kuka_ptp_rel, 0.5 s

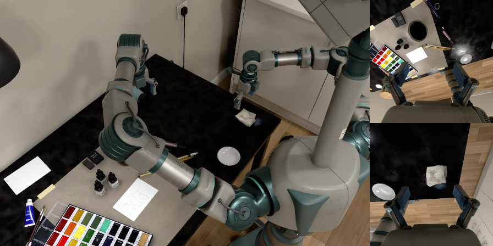R joints 101 37 -102 96 94 -81 36, 525 -162 120, 0 0 -100, 38 -93 0, 96. L joints 144 40 -131 83 -55 90 -150, 530 298 354, 0 0 -100, 0 -100 0, 96. Torso joints 286. Camera -254 540 1197, 56 -30 -77, -47 -88 0

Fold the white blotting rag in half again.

R: PTP_REL {A1 -6.01, A2 6.93, A3 2.71, A4 -5.04, A5 8.86, A6 5.91, A7 -14.39}
R: GRIP(64.5)
